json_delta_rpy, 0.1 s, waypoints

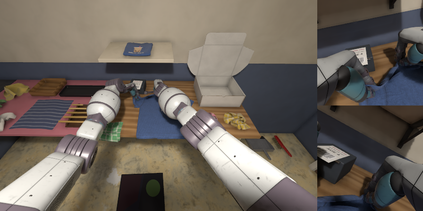R 1055 16 821, 41 10 -91, 91 -4 40, 0, tips 21 46 154, 31 62 155, 6 59 154. L 982 155 824, 6 -38 -92, -100 -3 -5, 0, tips 18 -46 154, 31 -61 154, 6 -63 153. Base. Head 0 43. Camera 164 0 1504, 73 0 -68, 0 -100 0

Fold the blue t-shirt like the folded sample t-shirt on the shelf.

{"right": {"position": {"x": 0.0, "y": 0.0, "z": 0.9}, "rotation": {"roll": -0.2, "pitch": 0.4, "yaw": -0.2}, "thumb": {"thumb_x": 2.2, "thumb_y": 18.8, "thumb_z": -6.0}, "index": {"index_x": -1.3, "index_y": -10.5, "index_z": -4.1}, "middle": {"middle_x": 0.5, "middle_y": -3.4, "middle_z": -1.8}}, "left": {"position": {"x": -0.1, "y": 0.1, "z": 0.7}, "rotation": {"roll": -0.2, "pitch": -0.5, "yaw": 0.1}, "thumb": {"thumb_x": 4.4, "thumb_y": -20.3, "thumb_z": -6.6}, "index": {"index_x": -1.3, "index_y": 10.6, "index_z": -4.5}, "middle": {"middle_x": 0.2, "middle_y": 2.7, "middle_z": -1.3}}, "base": {"forward": 0.6, "left": 0.0, "turn_left": 0.0}, "head": {"pan": -0.1, "tilt": 0.0}}
